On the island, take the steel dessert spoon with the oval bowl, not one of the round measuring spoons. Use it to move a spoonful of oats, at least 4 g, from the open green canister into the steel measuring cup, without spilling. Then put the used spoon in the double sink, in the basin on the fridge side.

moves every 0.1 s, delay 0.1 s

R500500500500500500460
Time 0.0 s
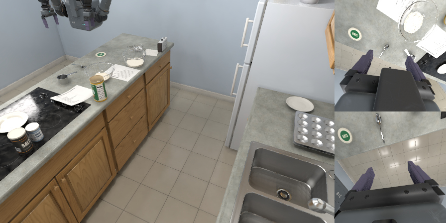C539 R259672747504600497449500414094e228605826 L346669726495600496487495401094e385604797

R501503500500500499460
R503507499499500498460
R505513499498500496500
R507520499496499493500
R510528498495499491460
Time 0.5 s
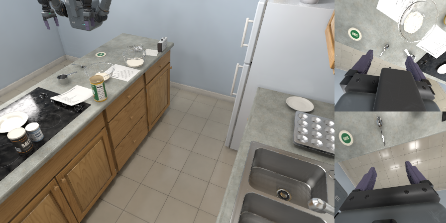C539 R261678747510599494450500414067e219608824 L346669726495600496487495401094e385604797

R514535497494500488473
R516540497493500486500
R516541498492499486500
R516542498492499486500
R515543498492499486500
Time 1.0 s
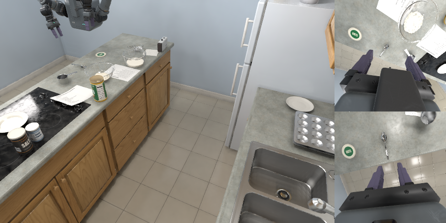C539 R268697746532593482451500413040e200620818 L346669726495600496487495401094e385604797

R513543499492499485500
R512544501492499485500
R512544502492499485500e475542495
R511544502492499485500
R510543502493499486500
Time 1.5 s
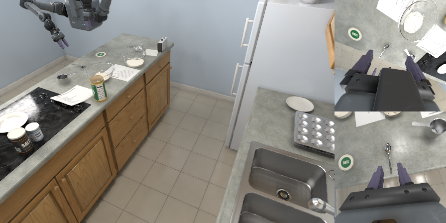C539 R276721745556577470452500412040e183642814 L346669726495600496487495401094e385604797

R509544502493499486500
R508538502493499488500
R507532502494500490500
R505524501495500492500
R503516501497500495500
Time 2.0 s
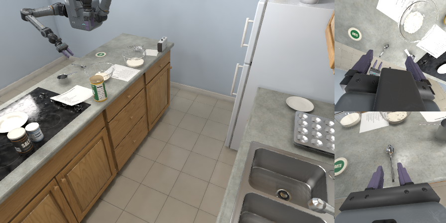C539 R281742747572559462453500412040e175668814 L346669726495600496487495401094e385604797

R501508500499500497500
R500503500
hold
hold
R501500500500500500492
R502502499
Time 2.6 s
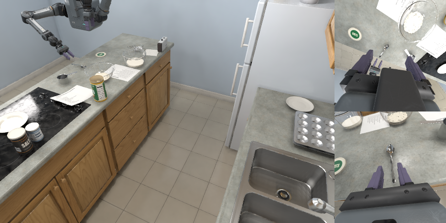C539 R281745747574555461453500412040e174674814 L346669726495600496487495401094e385604797

R504505498
R508510496
R511513494
R512514493499501500500e512508490
R512515492
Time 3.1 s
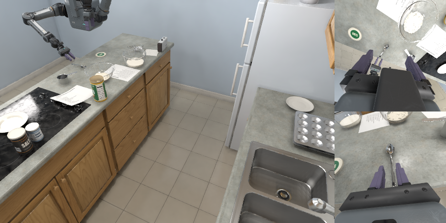C539 R285750744574555461453500412032e179678810 L346669726495600496487495401094e385604797

R512515493500501500500
R511514493
R508511495
R505507497
R502503499
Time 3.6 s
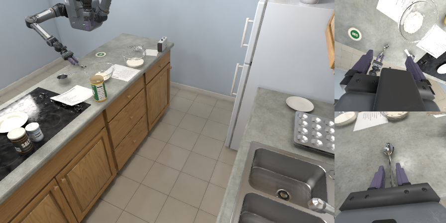C539 R291757741573555460452500412032e184683807 L346669726495600496487495401094e385604797

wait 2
R500500500
hold
R500502500
R500504500500501501500
R500505500
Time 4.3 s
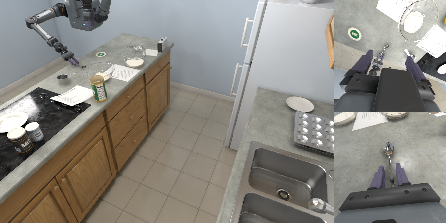C539 R291758741573555460452500412032e185684806 L346669726495600496487495401094e385604797

R500505500500500500500
R499505499
R500505499
R500506499
R500500500
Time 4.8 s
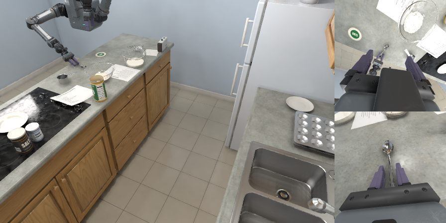C539 R291760741573555459451500413032e185685806 L345669726495600496487495401094e385604797

hold
hold
hold
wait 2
R500500500500500500468
hold
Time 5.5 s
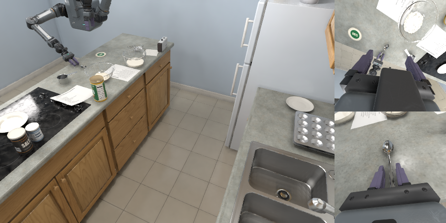C539 R291760741573555459451500413032e185685806 L346669726495600496487495401094e385604797

hold
hold
hold
hold
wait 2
R500497499
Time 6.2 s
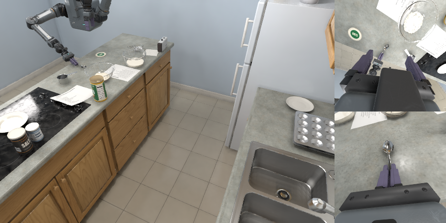C539 R291760741573555459451500413009e185685806 L346669726495600496487495401094e385604797

R499493500
R499487500
R498481501
R495474503501501501500
R490469504501501502500
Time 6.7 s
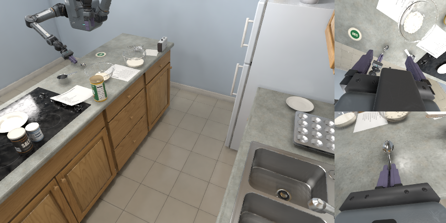C539 R290751741572556459451500413009e182679807 L346669726495600496487495401094e385604797

R484466506502501503500
R480463508503501503500
R477463510503502504500e486463516
R475462512503502505500
R473462512503502505500
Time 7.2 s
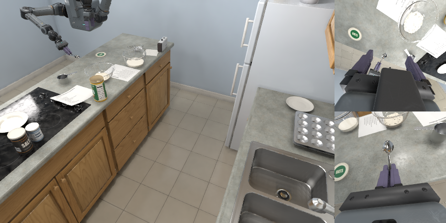C539 R278730746566563459448500415009e174660816 L346669726494600496487495401094e385604797

R472462511504502505500
R472462511504503505500
R472464512504503505500
R470466513504502506500
R468469513504502506500e493473529
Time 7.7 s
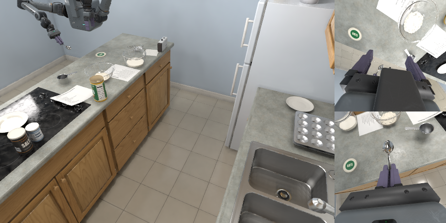C539 R262710753558572461443501418009e168644831 L346669726494600496487495401094e385604797

R466473514504503506500
R466477514505503507500
R470481512504503506500
R475486510503502505500
R482491507503501503500
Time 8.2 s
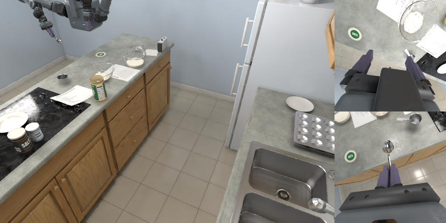C539 R245698761547580464439500421009e164635845 L346669726494600496487495401094e385604797

R489494504502501502500
hold
hold
hold
hold
hold
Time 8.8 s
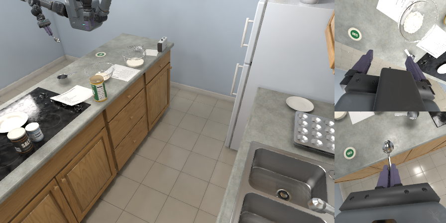C539 R242696762545582465438500421009e164634847 L346669726495600496487495401094e385604797

B501503499
B501508498
B502513497
R501500500 B504518496
B505524495
B506529493
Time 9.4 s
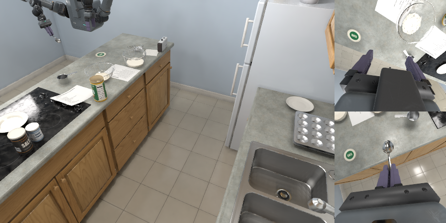C539 R246696759545582464438500422009e168634845 L349669722495600496486495401094e388604793

B507534492
B507539491
B508543490
B510546489
B511551488
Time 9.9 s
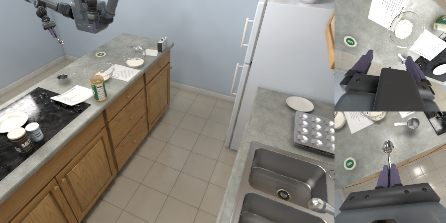C539 R261696747544582463435500424009e188634834 L362669706495600496482495402094e406604773

B511555488
B511558487
B512560486
B513562485
B514565485
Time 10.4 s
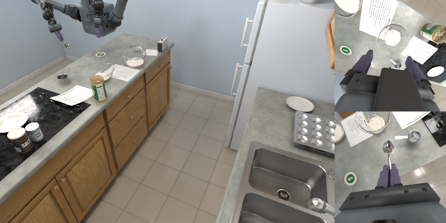C539 R279696731542582461432500427009e208634822 L378669685494600497478495403094e423604753

B514567485
B514569484
B514570484
B515571484
B515570484
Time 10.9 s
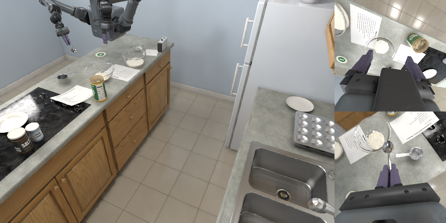C539 R304696705539582458427500432009e242634799 L400669653494600497471495404094e452604714

B514569483
B514569483
B514569484
B514568485
B514565485
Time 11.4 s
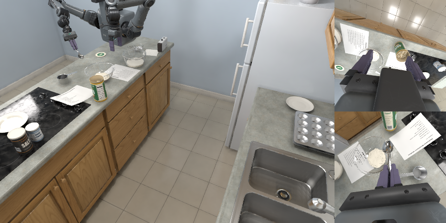C539 R323696683537582456423500436009e265634782 L416669625494600497466495406094e469604686

B513562485
B512560486
B512558487
B511554488
B510550488
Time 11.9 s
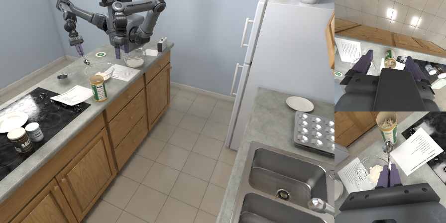C539 R343696657534582453419500441009e292634758 L432669594494600498460495408094e490604649

B509547489
B509542490
B508538491
B506533492
B505528494
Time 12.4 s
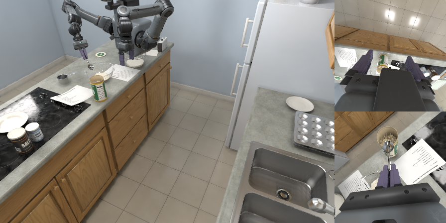C539 R354696640532582452417500444009e307634744 L441669573494600498457495410094e501604627

B505523495
B504518496
B502513497
B501507498
hold
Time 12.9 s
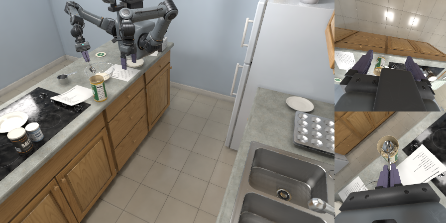C539 R359696632531582452416500446009e312634738 L444669565494600498455495411094e505604619

hold
hold
hold
hold
hold
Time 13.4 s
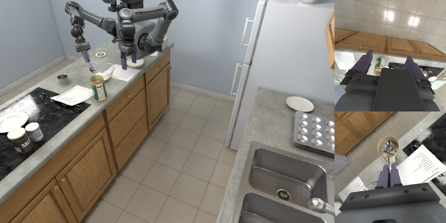C539 R359696632531582452416500446009e313634738 L444669565494600498455495411094e505604619

R501500500502500501500
R502499499505500503500
R503498497509500506500
R504499496512501509500
R505500494514501510500
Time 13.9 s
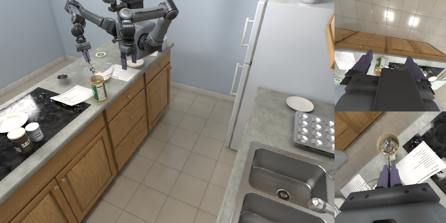C539 R360696631524590463416500446009e318627729 L444669565494600498455495411094e505604619

R506500493515500510500
R507502493515500510500
R508505492515500510500
R509512489515500510500
R510517486514500509500
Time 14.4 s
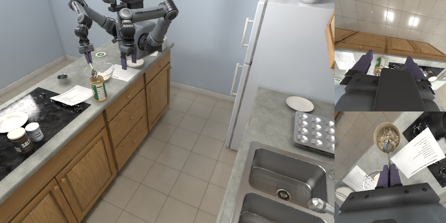C539 R364698628508599489416500446009e333618710 L444669565494600498455495411094e505604619

R509520487511500508500
R507520488508500506500
R506517490504500503500
R505514492502500502500
R505513493
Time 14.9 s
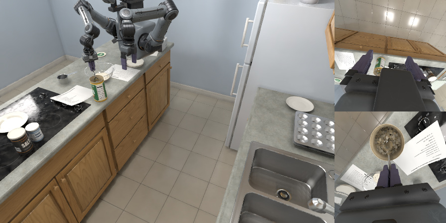C539 R368709620496600506416500446009e351620688 L444669565494600498455495411094e505604619

R505513493
R504513493501500501500
R504513494
R504511495500500500500
R502507497498500499500
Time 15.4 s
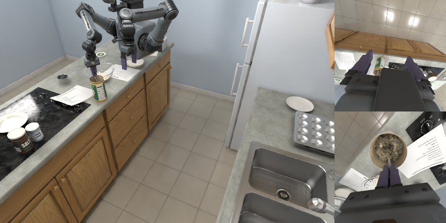C539 R370715617495600507416500446009e354624684 L445669565494600498455495411094e505604619

R499503501496500497500
R498498504494500496500
R497495505492500494500
R497494505490500493500e470498526
R496493505489500493500
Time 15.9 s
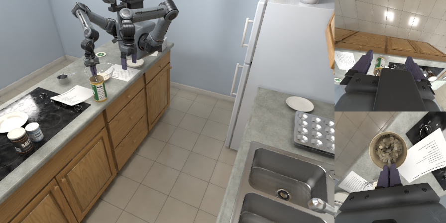C539 R369715619504600494416500446009e341624692 L444669565493600498455495411094e505604619

R497493505489500493500
R497495505489500492500
R496497506489500492500
R496498506488500492500
R496499506487500491500
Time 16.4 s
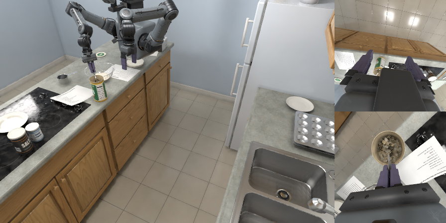C539 R367712622518594472415500447009e325629709 L444669565493600498455495411094e505604619

R496500506487500491500
R496499506487500491500
R497500505490500493500
R498501503494500496500
R499500501497500498500
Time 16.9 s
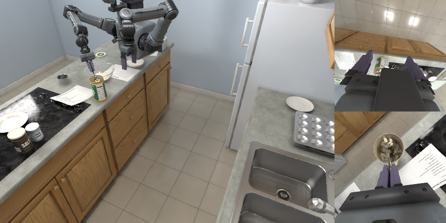C539 R366712625529584454415500447009e314637722 L444669565493600498455495411094e505604619

hold
hold
hold
hold
hold
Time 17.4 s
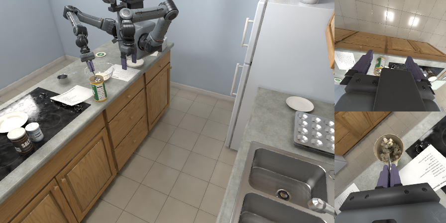C539 R366712625530583453415500447009e313639724 L444669565494600498455495411094e505604619

hold
R499500501498500499500
R498501503496500498500
R496502505493500496500
R496501506489500493500
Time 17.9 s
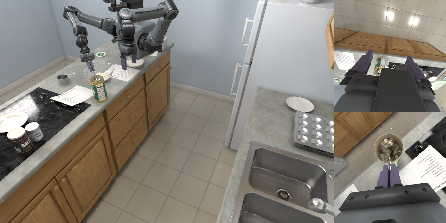C539 R365712626532580449416500446009e311640727 L444669565494600498455495411094e505604619

R495501507487500491500
R496501507486500490500e488528535
R497501505485500490500
R496500505485500491500
R491498509487502492500
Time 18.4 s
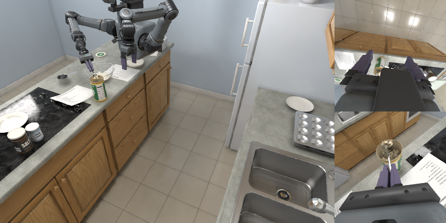C539 R362713629544555429415500447009e304658747 L445669565494600498455495411094e505604619

R486497514490503494500
R480498520494505496500
R474499524497508498500
R471499528499509499500
R469499529499509500500
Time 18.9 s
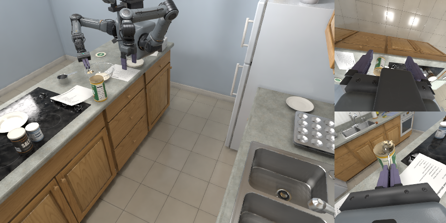C539 R350712641538544419409500458009e308667771 L444669565493600498455495411094e505604619

R468502528500509500500
R470505528500510500500
R471509527500510500500
R472512527500510499500
R471513526500511500500
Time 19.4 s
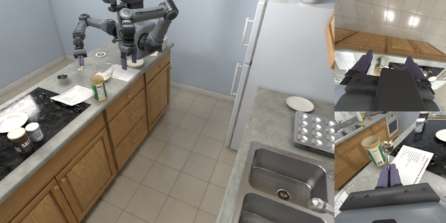C539 R335715656524543413404500473009e317673790 L445669565493600498455495411094e505604619

R471515526500511500500
R471515525500510500500
R471514525500511500500e524512522
R472514524500511500500e523513520
R473514523500510500500
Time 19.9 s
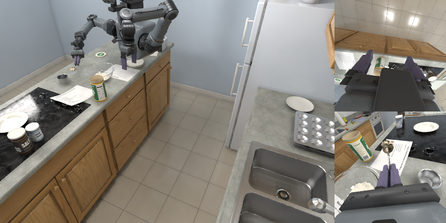C539 R319723670505543410400500494009e330679805 L444669565493600498455495411094e505604619

R472515523500511500500
R471515524500511500500
R472515523500511500500
R472514522500511500500
R473515521500510500500e512505507
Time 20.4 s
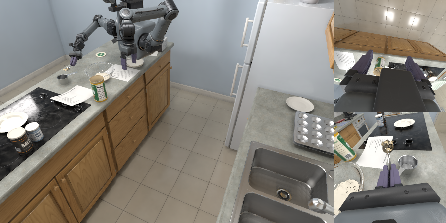C539 R302732685485544411402500517009e342683814 L445669565494600498455495411094e505604619

R475516519500509500500e509507504
R480516514500508500500
R485515510500506500500
R492512506
R497509503500501500500
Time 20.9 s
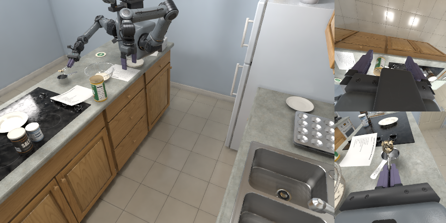C539 R292740692474544414404500529009e345684815 L444669565494600498455495411094e505604619

Re497495499
hold
hold
hold
hold
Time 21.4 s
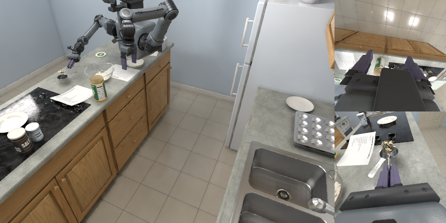C539 R292741693473544414404500530009e344683815 L445669565494600498455495411094e505604619

hold
R501501498501500500500
R502502496502500498500
R503501495505500494500
R503499496507501491500
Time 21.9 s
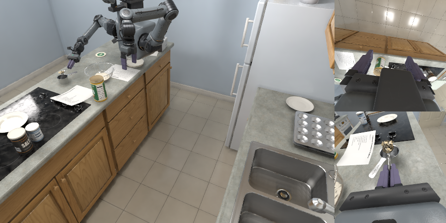C539 R293742691475548416405503530009e342682814 L445669565494600498455495411094e505604619

R501496497508501488500
R500495498508501485500
R499495498508501484500
R499495499509501484500
R499495499509502484500
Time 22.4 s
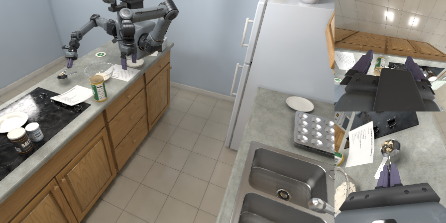C539 R293740690490566425409525534009e334680808 L444669565494600498455495411094e505604619

R499495498507503485500
R500495496506504485500
R500496496505505484500
R500497496504506484500
R501497497504507484500
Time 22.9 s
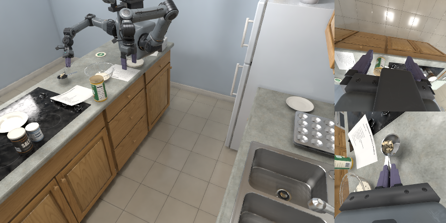C539 R293737688506574433424547545009e325677801 L444669565494600498455495411094e505604619

R500497497503507484500
R499497496503506484500
R499497496504506484500
R498497496504507484500
R498498497503508484500
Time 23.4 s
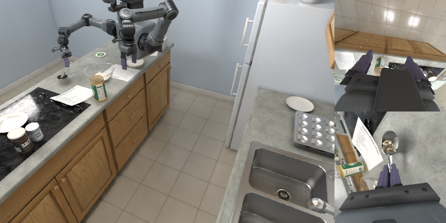C539 R293736686521574436449564558009e320674794 L444669565494600498455495411094e505604619

R499498497502508485500
R500498497501509486500
R500498497500510486500
R500498497500511486500
R500498497501511486500
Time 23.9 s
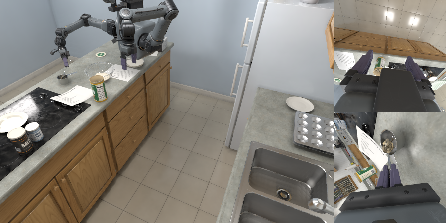C539 R293735685529569434476572565009e318674792 L444669565494600498455495411094e505604619

R499498497500511486500
R499498497500511486500
R499499498500511486500
R499498498500511486500
R499499498500511486500
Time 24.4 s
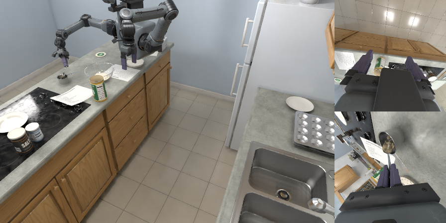C539 R292734683532561427511574566009e319675793 L444669565494600498455495411094e505604619

R499499498499511487500
R499499499498512487500
R500499500497513487500
R500499500497513488500
R500500500497513488500
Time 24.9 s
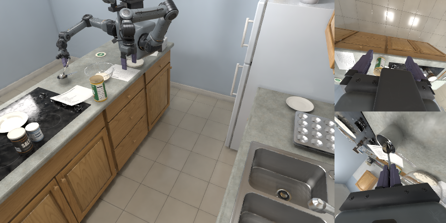C539 R292733683527549417548568556009e323677798 L445669565494600498455495411094e505604619

R500499499497512488500
R499499500497512488500
R499499500497512488500
R500500500497512489500
R500500500498509492500e506504505
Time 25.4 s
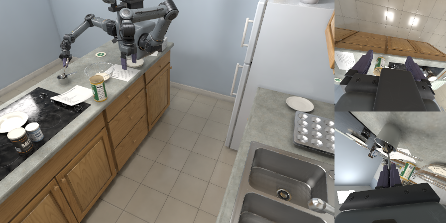C539 R292733682517539410573556538009e327677802 L444669565494600498455495411094e505604619

R500499500499505495500
R500499499499502498500
R500501500
hold
hold
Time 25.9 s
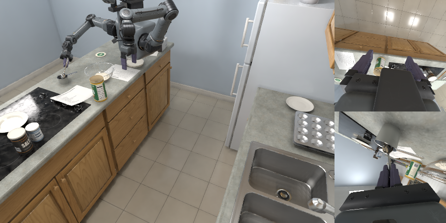C539 R291733682514537408578553534009e328678803 L445669565494600498455495411094e505604619

R500498500500499501500
R500496501501497503500
R500494502501494507500
R500492502500491509500
R500490502501489511500
R500489503501488513500
